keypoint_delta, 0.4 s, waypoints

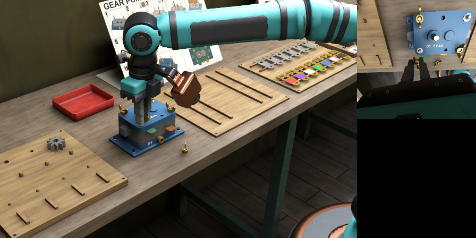R -69 680 1100, 0 100 0, 58 0 81, 15. Camera 795, 2 53 85, 100 -3 0

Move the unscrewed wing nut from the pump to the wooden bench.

R518537449498500528499501472
